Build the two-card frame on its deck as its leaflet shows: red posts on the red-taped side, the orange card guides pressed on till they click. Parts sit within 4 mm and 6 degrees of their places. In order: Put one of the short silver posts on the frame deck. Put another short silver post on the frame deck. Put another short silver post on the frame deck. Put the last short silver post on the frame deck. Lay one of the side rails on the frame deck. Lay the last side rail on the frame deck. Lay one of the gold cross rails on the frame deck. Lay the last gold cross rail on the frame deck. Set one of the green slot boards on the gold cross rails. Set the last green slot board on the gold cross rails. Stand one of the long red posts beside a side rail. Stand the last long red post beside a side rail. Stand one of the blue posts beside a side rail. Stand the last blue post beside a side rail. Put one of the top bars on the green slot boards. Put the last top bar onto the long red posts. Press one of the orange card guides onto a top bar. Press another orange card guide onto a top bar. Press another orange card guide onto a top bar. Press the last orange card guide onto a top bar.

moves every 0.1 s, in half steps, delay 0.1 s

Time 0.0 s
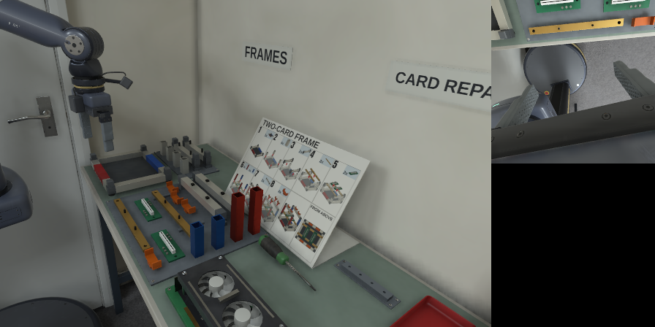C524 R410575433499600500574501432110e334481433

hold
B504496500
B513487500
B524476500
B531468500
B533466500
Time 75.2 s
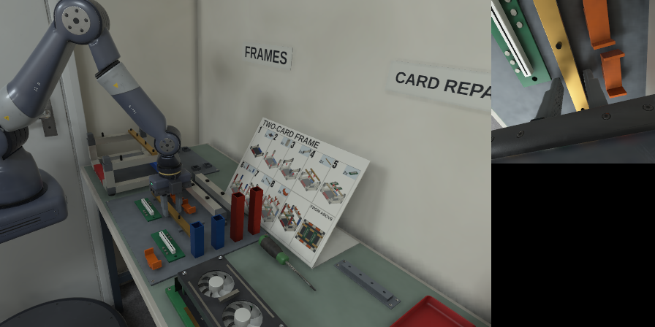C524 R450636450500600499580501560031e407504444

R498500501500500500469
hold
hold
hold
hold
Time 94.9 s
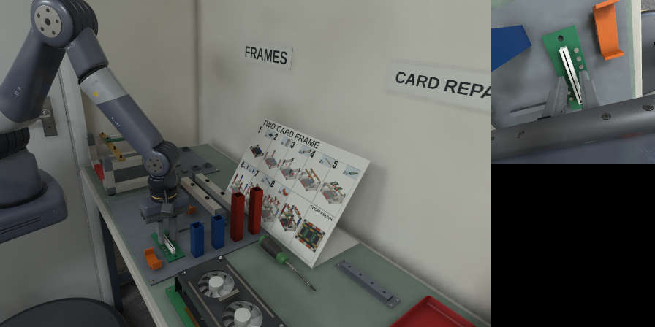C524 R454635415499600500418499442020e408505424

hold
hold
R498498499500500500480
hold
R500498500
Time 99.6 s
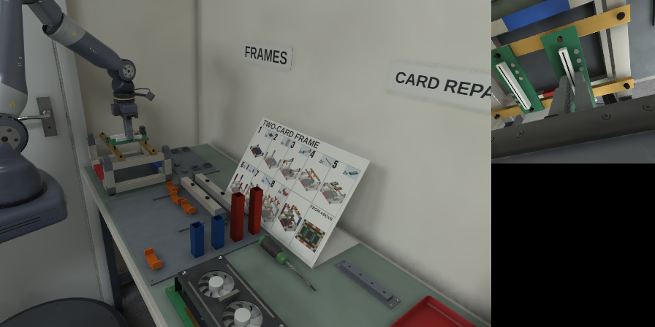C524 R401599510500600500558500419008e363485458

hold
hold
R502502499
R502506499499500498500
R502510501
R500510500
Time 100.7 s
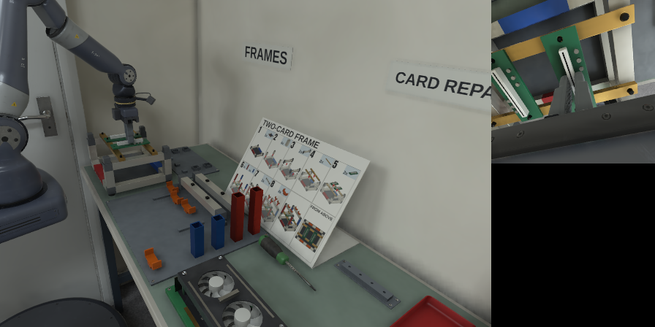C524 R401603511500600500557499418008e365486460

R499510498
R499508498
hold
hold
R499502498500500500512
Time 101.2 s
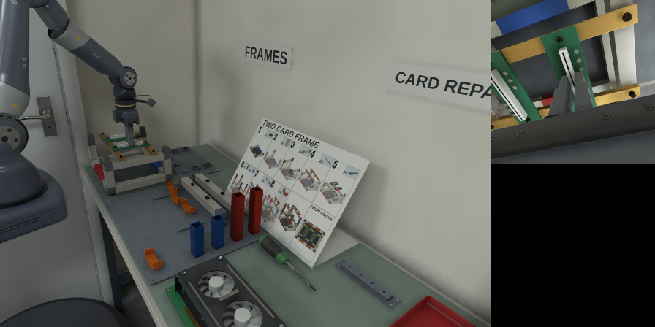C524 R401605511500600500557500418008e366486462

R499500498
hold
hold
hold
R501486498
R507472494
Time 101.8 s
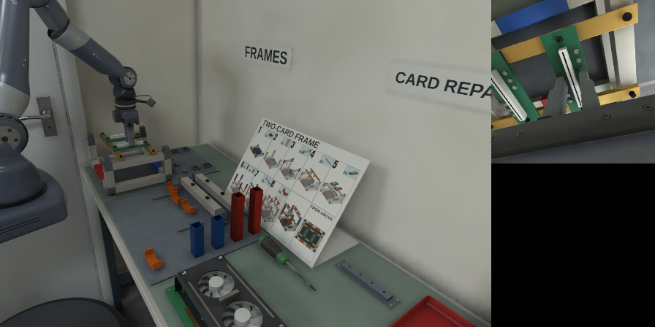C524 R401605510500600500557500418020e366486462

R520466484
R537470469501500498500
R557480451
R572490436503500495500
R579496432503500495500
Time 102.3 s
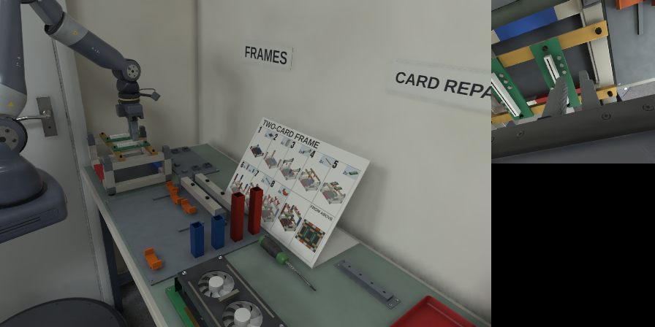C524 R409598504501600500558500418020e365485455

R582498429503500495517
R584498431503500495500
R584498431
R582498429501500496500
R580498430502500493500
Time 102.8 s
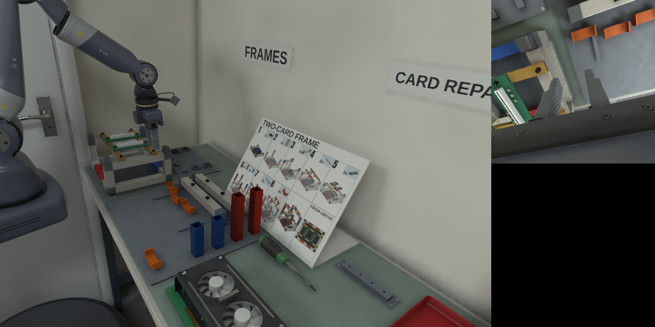C524 R431597486504600504558500418037e372485450

R580498430
R583498431503500495500
R581498432503500495500
R583498431503500495500
R584498429501500496500
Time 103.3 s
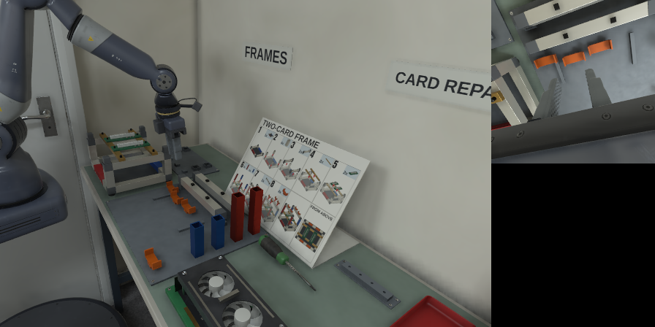C524 R450597470508599506558501418037e382488445

R583498431501500496500
R579498432503500495500
R579498432503500495500
R580498430503502495500
R579496432503502495500
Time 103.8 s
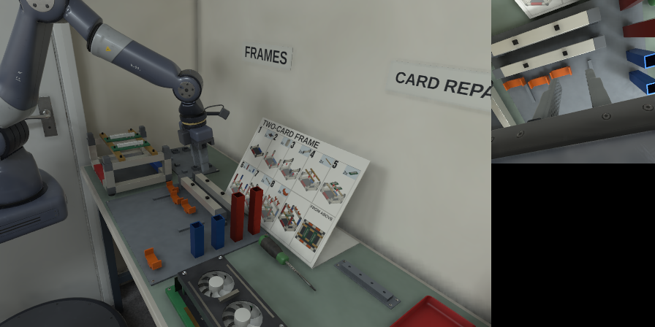C524 R475597449512599509558501418037e396495438

R579496432501500496500
R577498435501500496500
R569504441503500495500
R555508451
R535512469
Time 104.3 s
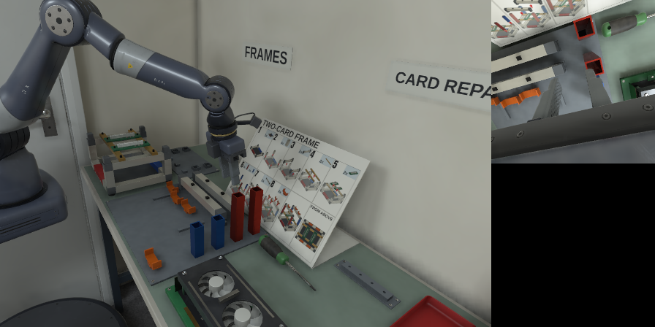C524 R496597431515598512557501418037e409505430

R517516487499500498500
R505510496
R499502498
hold
hold
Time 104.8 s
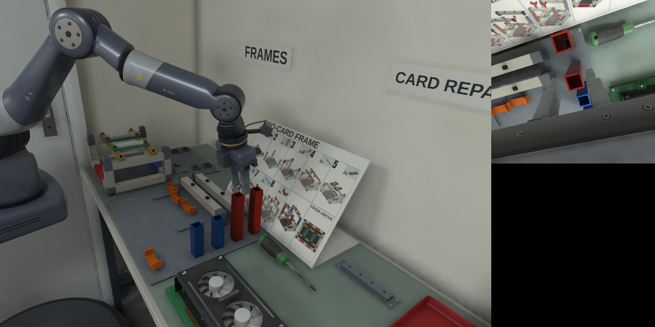C524 R501600427516598512558501418037e414510428

hold
hold
R497498503
hold
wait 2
R496506499
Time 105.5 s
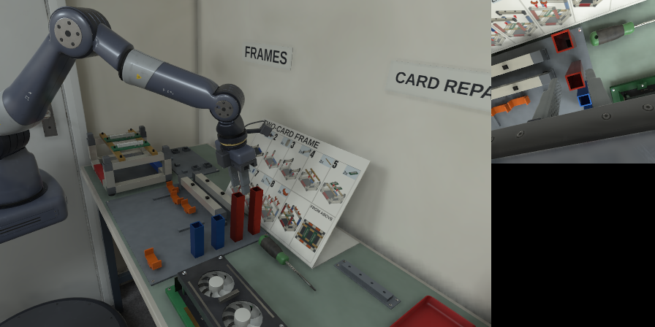C524 R501600427516598512558500418037e413510428

R496518499
R498532499
R500540500
R498544501
R498542501
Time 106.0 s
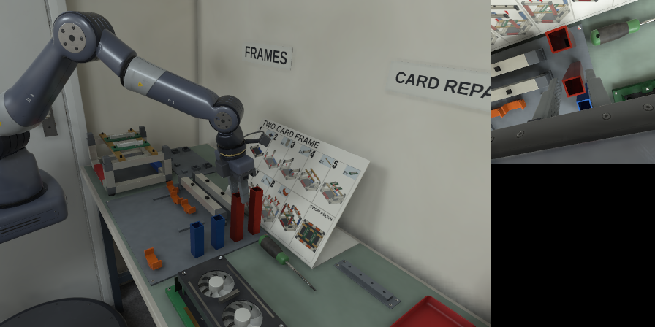C524 R501607427516598512557501418037e415512428

R498532501
R498520501
hold
hold
R498498501499500498463
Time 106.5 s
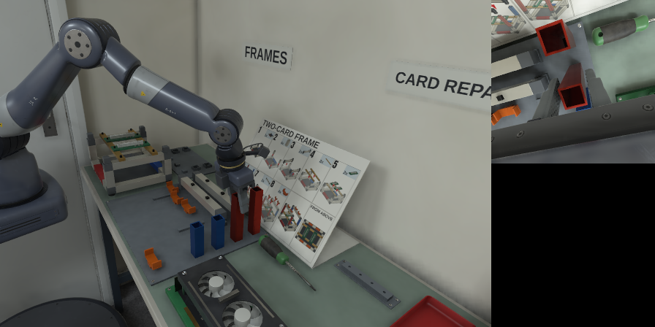C524 R501614427516598512558501418037e417514428

hold
hold
hold
hold
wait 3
R498486499
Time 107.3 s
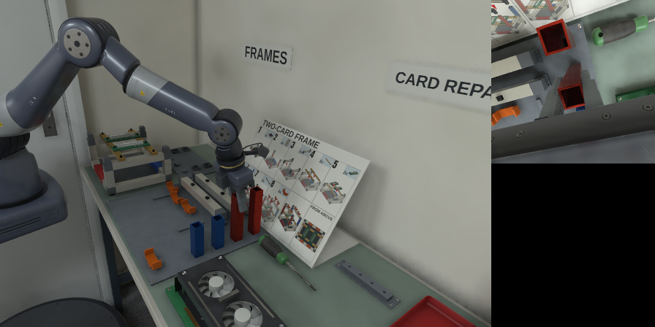C524 R501614427517598512558500418025e417514428

R496470501500498500500
R488446508500496500500
R476432517500494500500
R455430531500488500500
R436438547500480500500
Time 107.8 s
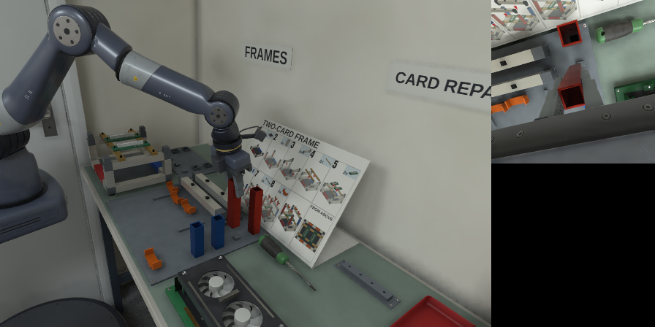C524 R497602430516598512561500420025e413509429

R422454555500476500500
R417468561501474502500
R415476561501474502500
R413478562500474500500
R413478562502474499500
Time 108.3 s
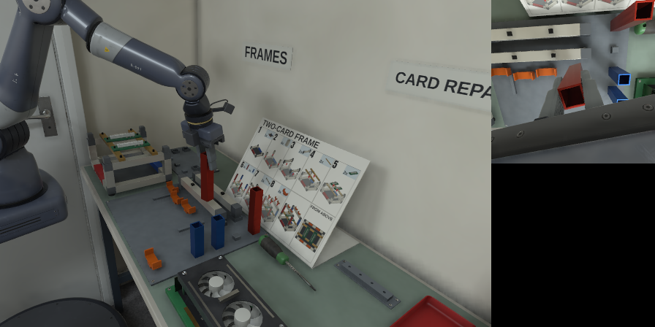C524 R476592445513598516577500436025e396495434

R413478562502474501500
R415480561501474502500
R415478561500474500500
R415478561500474500500
R413478562501474502500
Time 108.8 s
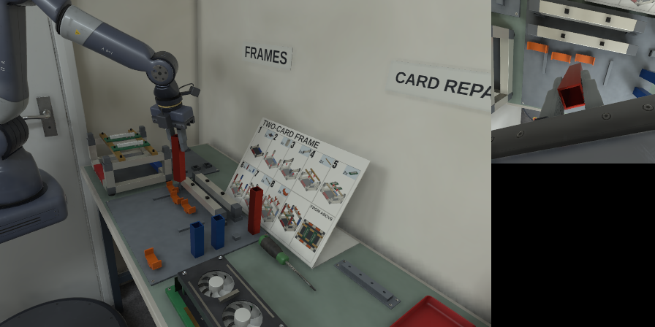C524 R453586462509598519590500457025e377486439

R415478561501474502500
R415478561501474502500
R415478561500474500500
R413478562500472500500
R417478561501474502500
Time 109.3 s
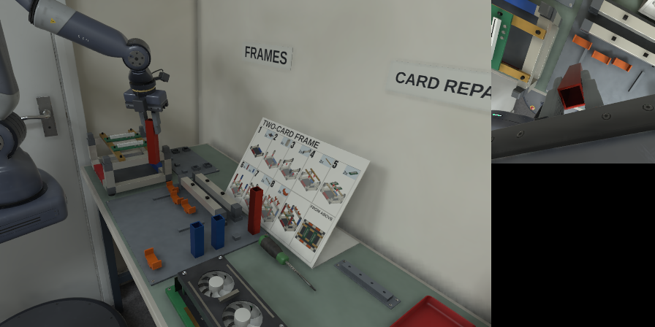C524 R430580479504598520598500480025e360481439

R417480561501474502500
R415478561502474501500
R415478561502474501500
R415480561501474502500
R414484564500474500500
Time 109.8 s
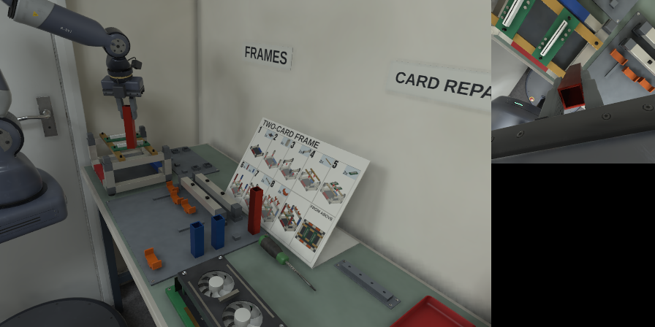C524 R407575495499598520600500505025e349480436

R416490563500474500500
R416494563501474502500
R414496564501472502500
R414498564502474501500
R414500564502474501500
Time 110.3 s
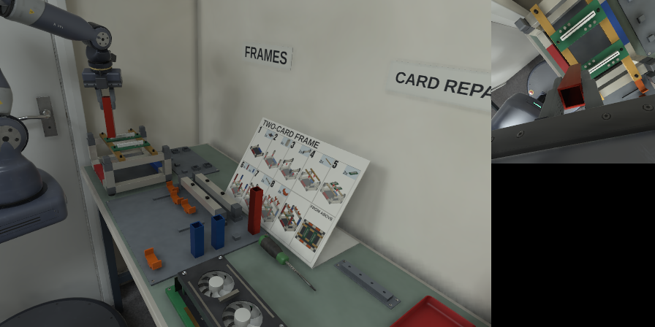C524 R383573512494598519596500530025e346480434

R416500563501474502500
R414500565501474502500
R418502562501474502500
R426506554501476502500
R440510546501482502500
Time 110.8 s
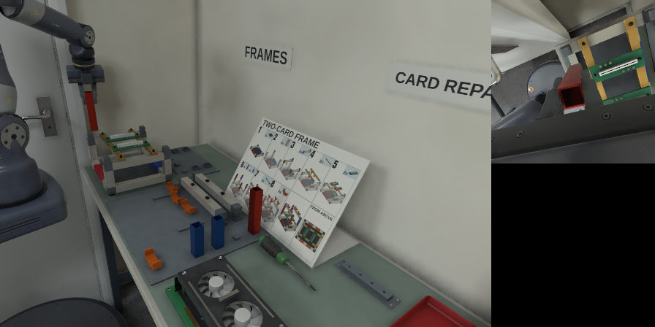C524 R360574528489598517586500552025e348480442

R462514529502488499500
R482516516502494499500
R495510504
hold
hold
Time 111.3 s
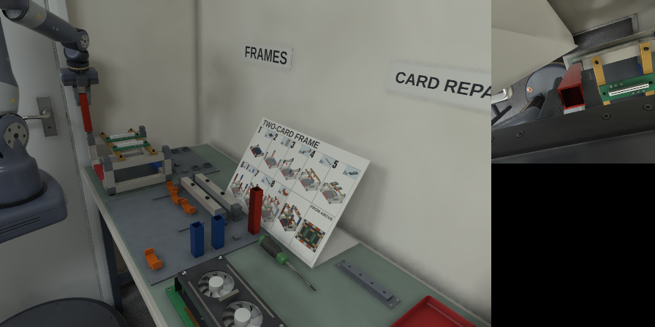C524 R353577534488598517581500558025e349481449

hold
hold
hold
R503500497
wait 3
R502500499
R502504501
R503508503499500502500
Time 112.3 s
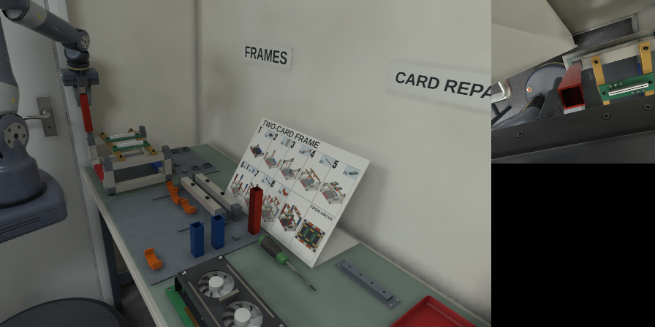C524 R354578534488598517581500558025e349481449

R502510501
R502510499500500500500
R501510498
R501510498
R502510499
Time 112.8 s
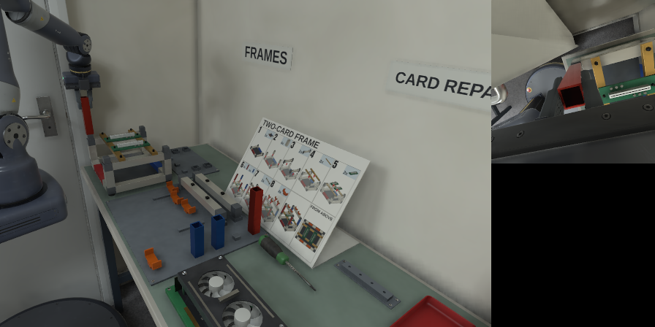C524 R354581534487598516581501558025e349482451

R500510500
R499510498
R501510498
R501510498
R501510498
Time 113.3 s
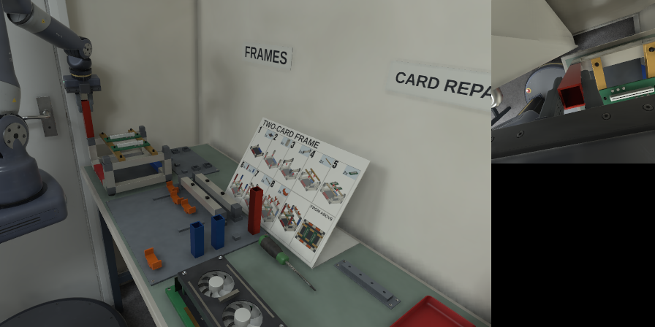C524 R354584534488598516581501558025e349482453

R499510498
R499506498
R502502499
hold
hold
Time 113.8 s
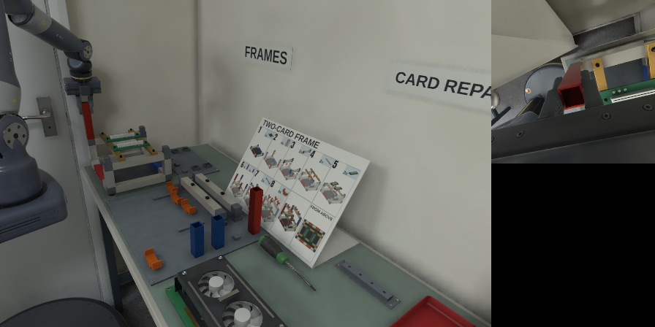C524 R354585534487598516581501558025e349482454

R501500498500500500512
R502498499
hold
hold
R499498498
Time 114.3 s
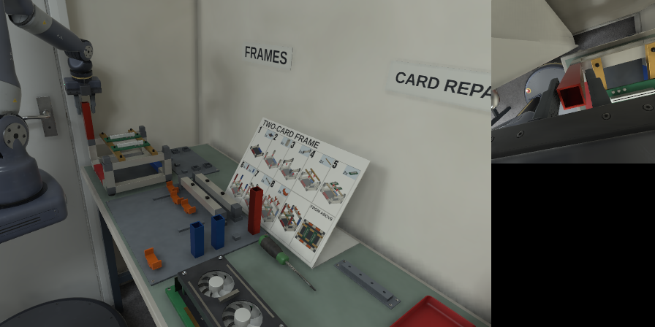C524 R354585534487598516581501558037e350482454

hold
hold
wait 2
R501486498
R501470498
R501448498
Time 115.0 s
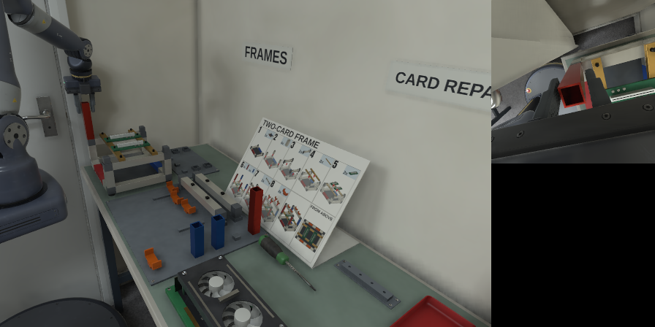C524 R354583534487598516581501558037e349482453

R507432494
R521440486
R541460474
R563484459498500499500
R581500448497500497500
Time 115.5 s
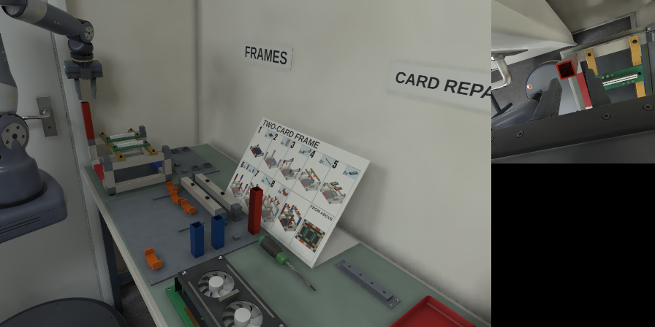C524 R358571531487598516581501558037e349481445

R588510442497500497500
R590514442
R590518442497500497500
R592518443495500497500
R590518444
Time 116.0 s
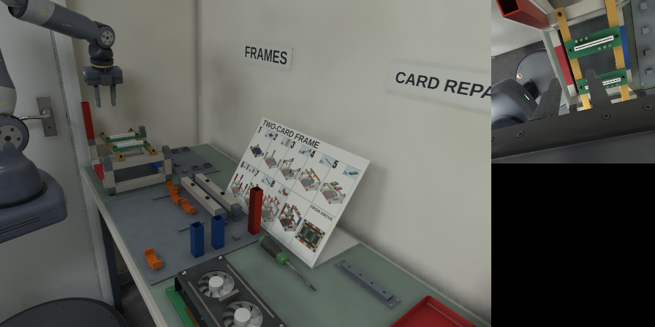C524 R383573515489598514581501558037e350480441

R592518441497500497500
R592516441497500497500
R592516441497500497500
R592518441495500497500
R592518443495500495500
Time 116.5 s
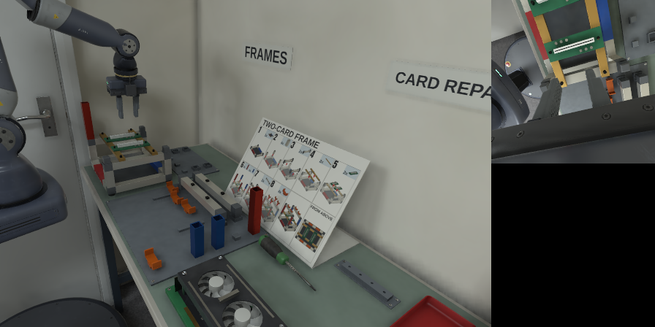C524 R408578500490599511581501558037e356481443

R590518444
R592516443497500497500
R592516441497500497500
R592518443497500497500
R592518443497500497500
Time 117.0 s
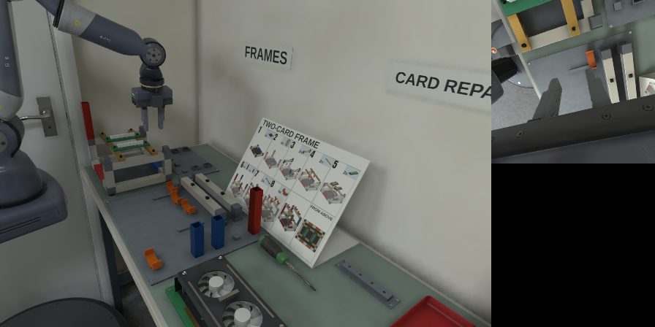C524 R432582485492599509581501558037e368483446

R590516444497500497500
R588516442497500497500
R588516444497500497500
R592516443497500497500
R590516444497500497500
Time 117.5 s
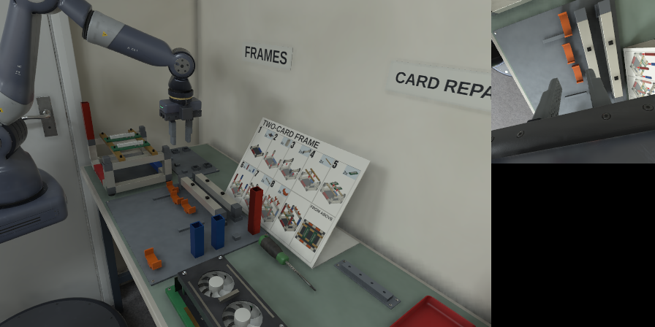C524 R456587470494600507581501558037e385489446

R590516442495500497500
R586516443495500497500
R590516442496502495500
R590516444
R590516444497500497500
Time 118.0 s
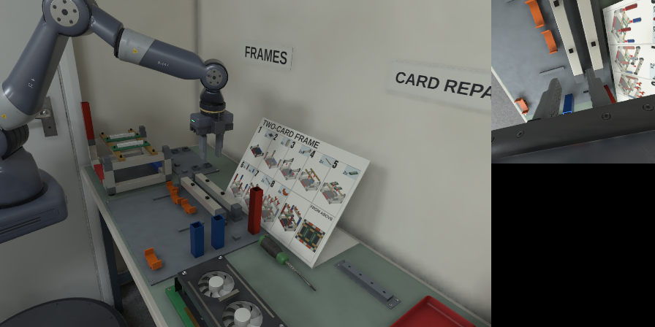C524 R478591456496600504582501558037e403500443

R590516442
R588516442497500497500
R584516445497500497500
R576518452497500497500
R560520462497500497500
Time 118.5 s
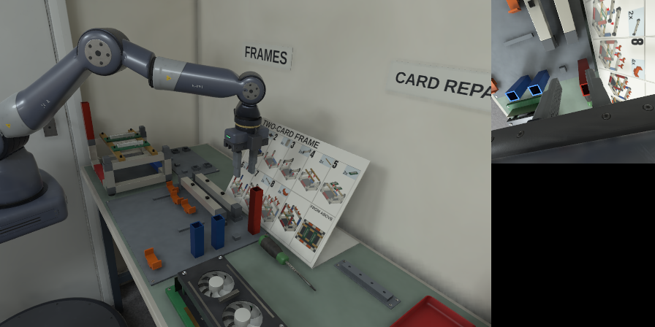C524 R505596439497600501581501558037e421519437

R539520475
R518518489
R505510496
hold
hold
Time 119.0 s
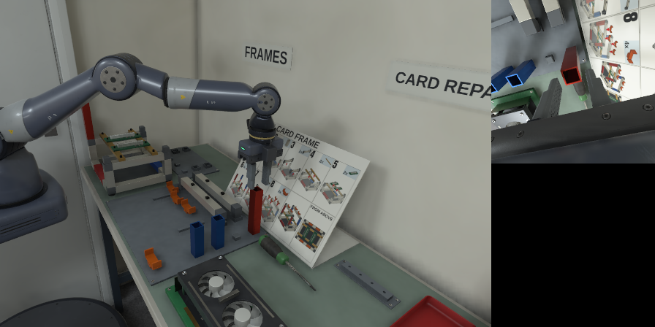C524 R512601435499600500581501558037e429532435

hold
hold
hold
R494498502
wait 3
R498510499499500498500
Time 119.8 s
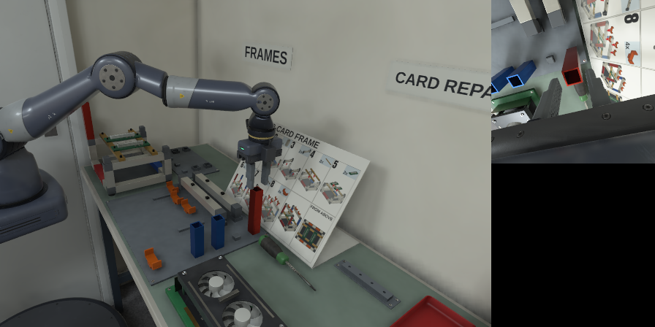C524 R512601435499600500581501558037e428531435

R498526499
R498542499
R498552499
R498544499
R498530501
